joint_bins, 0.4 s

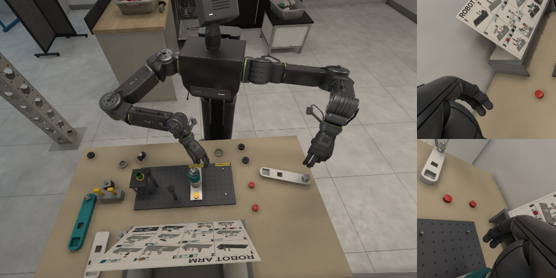R joints 77 36 -87 124 58 -60 34, 418 11 168, 2 -1 -100, 53 85 0, 67, tips 12 -1 105, 20 78 106, 5 79 106, -8 34 54, -18 33 47. L joints 118 102 -100 119 92 -71 3, 402 420 292, -1 0 -100, -96 27 1, 40, tips 13 -13 105, 20 -66 105, 5 -66 105, -9 -33 56, -18 -33 50. Torso joints 753. Base. Camera 814 158 899, -57 -15 -81, -21 98 -3

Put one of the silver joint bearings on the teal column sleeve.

119 119 108 136 128 150 91 210 128 128 128 128 128 128 128 128 128 128 128 130 129 127 130 128 128 128 128 128 128 128 129 128 128 128 128 128 128 128 128 128 128 128 128 128 128 128 128 128 128 128
